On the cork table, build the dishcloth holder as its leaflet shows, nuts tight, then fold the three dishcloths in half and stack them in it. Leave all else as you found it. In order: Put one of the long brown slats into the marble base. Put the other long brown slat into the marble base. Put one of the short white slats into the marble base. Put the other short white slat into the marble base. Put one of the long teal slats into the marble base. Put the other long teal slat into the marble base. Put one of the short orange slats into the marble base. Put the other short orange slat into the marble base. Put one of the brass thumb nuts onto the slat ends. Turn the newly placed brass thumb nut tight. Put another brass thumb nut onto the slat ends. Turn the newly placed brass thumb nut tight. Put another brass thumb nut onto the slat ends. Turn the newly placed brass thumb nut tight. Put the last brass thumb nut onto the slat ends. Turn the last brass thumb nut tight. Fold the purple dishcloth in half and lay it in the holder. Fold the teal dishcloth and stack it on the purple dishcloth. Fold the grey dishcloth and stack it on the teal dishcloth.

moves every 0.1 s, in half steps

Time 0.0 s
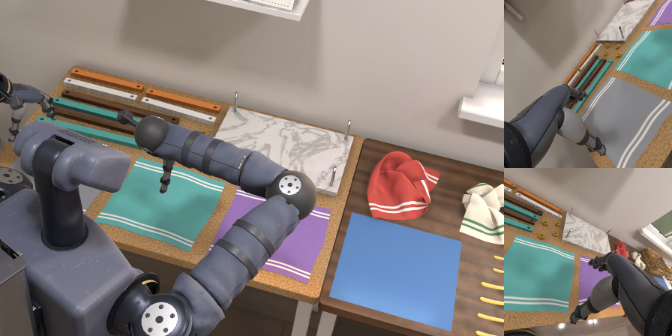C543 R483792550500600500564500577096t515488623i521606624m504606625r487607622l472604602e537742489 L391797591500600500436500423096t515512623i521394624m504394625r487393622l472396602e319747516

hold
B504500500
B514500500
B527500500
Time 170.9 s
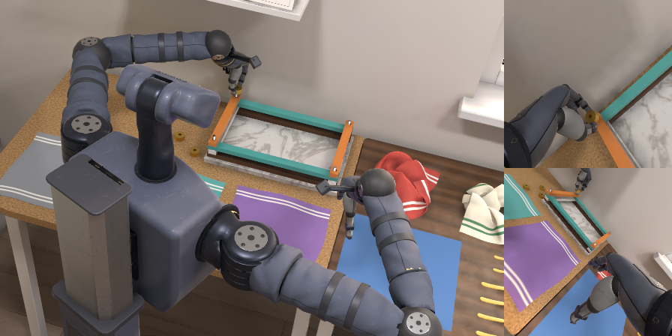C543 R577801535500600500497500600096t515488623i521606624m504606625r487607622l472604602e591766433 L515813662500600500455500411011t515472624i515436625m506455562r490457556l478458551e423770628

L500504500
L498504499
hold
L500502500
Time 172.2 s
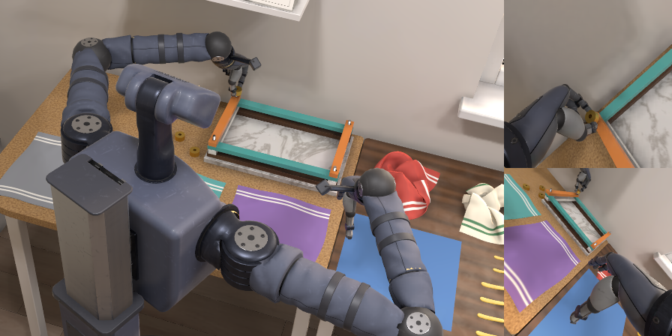C543 R577801535500600500497500600096t515488623i521606624m504606625r487607622l472604602e591766433 L515814662500600500455500411011t515472624i515436625m506455562r490457556l478458551e423771628

hold
L500502500t502484496
hold
hold
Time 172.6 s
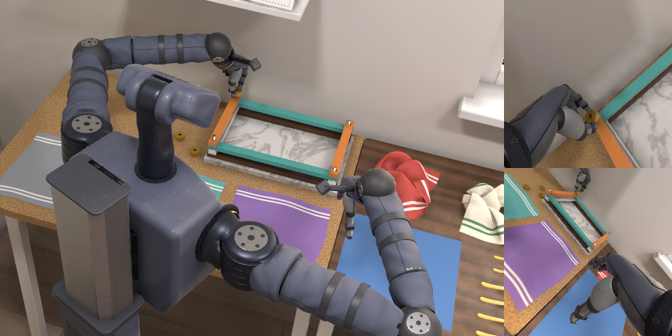C543 R577801535500600500497500600096t515488623i521606624m504606625r487607622l472604602e591766433 L515815662500600500455500411011t516471624i515436625m506455562r490457556l478458551e423771628

L500500500
hold
hold
L500500500
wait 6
L500500500
L500502500
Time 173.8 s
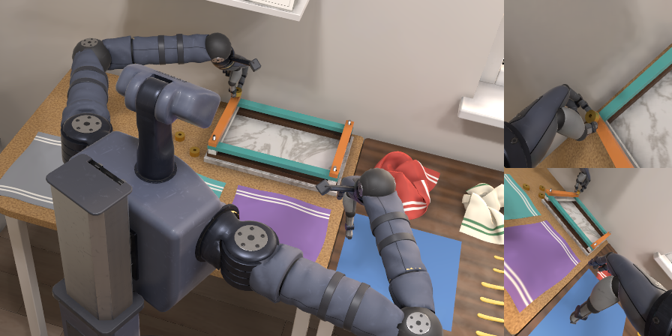C543 R577801535500600500497500600096t515488623i521606624m504606625r487607622l472604602e591766433 L515815662500600500455500411011t516471625i515436625m506455562r490457556l478458551e423771628

hold
L500502500
L500502500
L498502499
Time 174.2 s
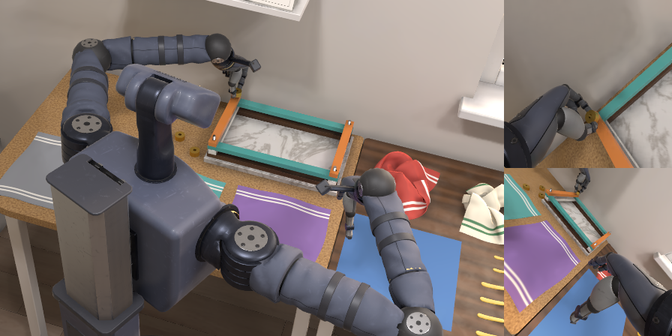C543 R577801535500600500497500600096t515488623i521606624m504606625r487607622l472604602e591766433 L515816662500600500455500411011t516471625i515436625m506455562r490457556l478458551e423771628

L500502500
L500502500
hold
L500502500
hold
L500502500
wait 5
Lt501494498i501506498m500500501r500500501l500500501
Lt500504500i500496500m500500502r500501502l500501502
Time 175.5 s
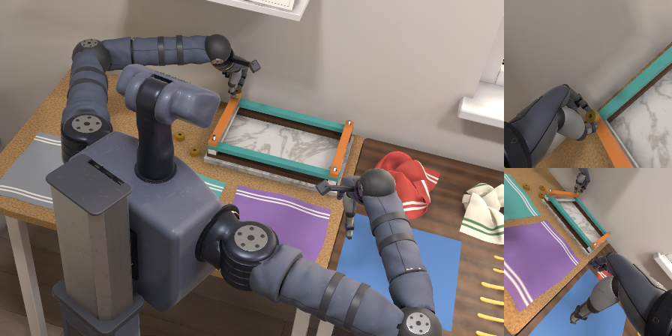C543 R577801535500600500497500600096t515488623i521606624m504606625r487607622l472604602e591766433 L515816662500600500455500411011t516471625i515435625m506455562r490457556l478458551e423772628

Lt500505500i500495500m500500503
L500502500i499496500r500501502l501501502
Lt501502500m500500503r500500502
Lt502501500l501500502
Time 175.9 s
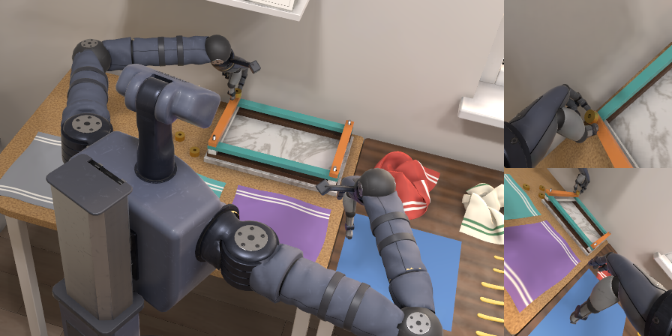C543 R577801535500600500497500600096t515488623i521606624m504606625r487607622l472604602e591766433 L515817662500600500455500411018t516476624i515431625m506455566r490458559l478459554e423772628

Lt502499500i500502500r500500502
Lt501494499i501507499m500500501
Lt500487498i502513498m500500501l500500501
Lt500484497i502516497
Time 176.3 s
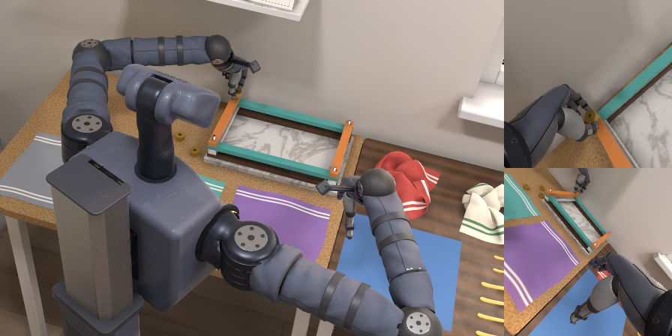C543 R577801535500600500497500600096t515488623i521606624m504606625r487607622l472604602e591766433 L515816662500600500455500411012t517472624i515435625m507456567r490458560l478459555e423772628

Lt497486497i502514497m500500501
Lt496487497m500500501r500500501
Lt496486497i503514496
Lt496485497i505515496
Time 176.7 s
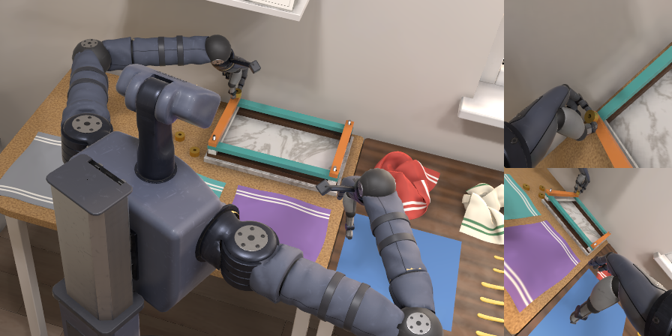C543 R577801535500600500497500600096t515488623i521606624m504606625r487607622l472604602e591766433 L515816662500600500455500411011t515471625i516435626m507456568r490458561l478459555e423772628

Lt495484497m500500501
Lt496483496i505516495
Lt498482496i503516495l500500501
Lt499482497i501517495
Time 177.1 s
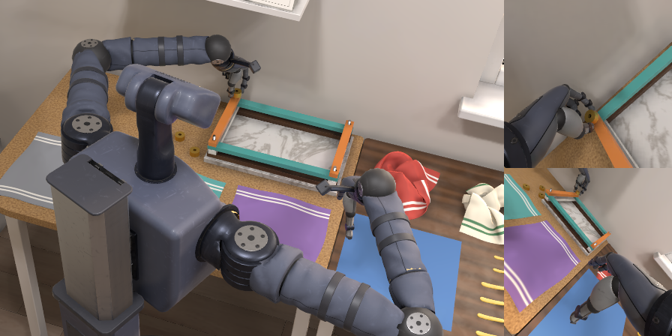C543 R577801535500600500497500600096t515488623i521606624m504606625r487607622l472604602e591766433 L515816662500600500455500411007t506469625i526438626m507456569r490458561l478459556e423772628

hold
Lt496497500i503503500
Lt495501500i505500500
Lt495502500i504499500
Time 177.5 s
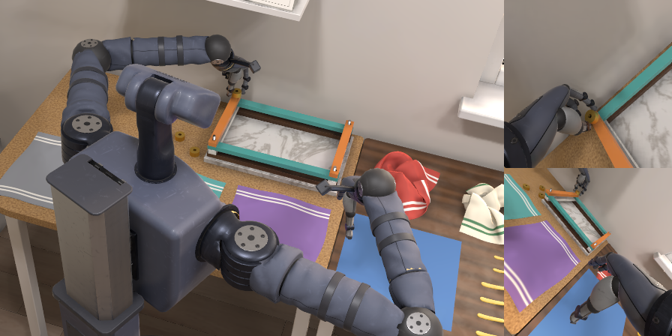C543 R577801535500600500497500600096t515488623i521606624m504606625r487607622l472604602e591766433 L515816662500600500455500411004t500467625i531439626m507456569r490458561l478459556e423772628

Lt501505500i499496500
Lt508507500i491493500
Lt515508500i485493500
Lt516506500i486495500
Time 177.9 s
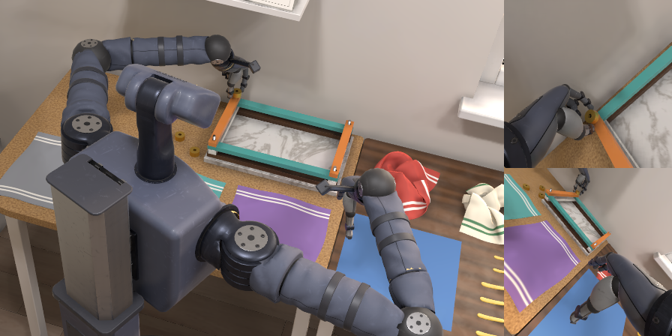C543 R577801535500600500497500600096t515488623i521606624m504606625r487607622l472604602e591766433 L515816662500600500455500411015t510474625i520432626m507456569r490458561l478459556e423772628

Lt511499499i492502499
Lt505491498i498509498
Lt501485497i501515497
Lt497486497i502515497
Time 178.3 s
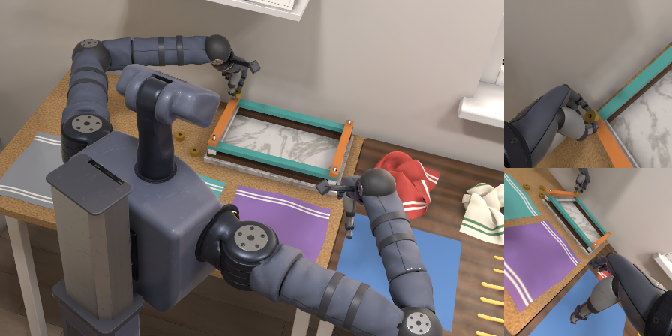C543 R577801535500600500497500600096t515488623i521606624m504606625r487607622l472604602e591766433 L515816662500600500455500411011t517472624i515435626m507456569r490458561l478459556e423772628

Lt497486497
Lt496486497i503514496
Li504514495
Lt496484496i505515495
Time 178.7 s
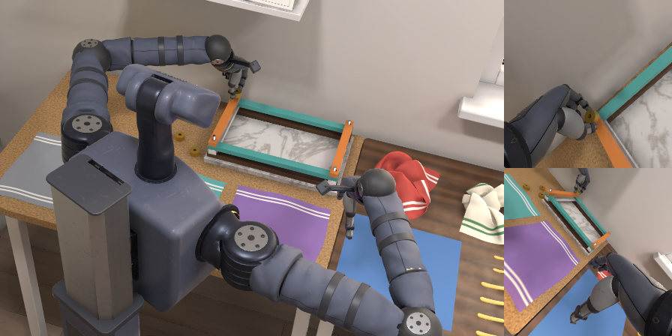C543 R577801535500600500497500600096t515488623i521606624m504606625r487607622l472604602e591766433 L515816662500600500455500411011t514472625i518436626m507456569r490458561l478459556e423772628

Lt496483496i505515495
Lt497482497i504516496
Lt499482497i502516495
Lt501482497i500517495
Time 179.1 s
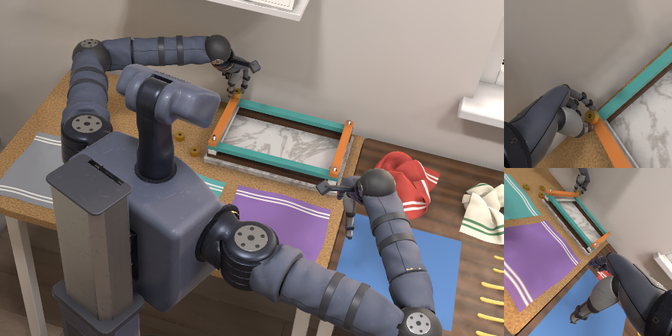C543 R577801535500600500497500600096t515488623i521606624m504606625r487607622l472604602e591766433 L515816662500600500455500411006t505468625i527438626m507456569r490458561l478459556e423772628

Lt496496500i502504500
Lt495500500i502501500
Lt495502500i503499500
Lt499503499i501497499
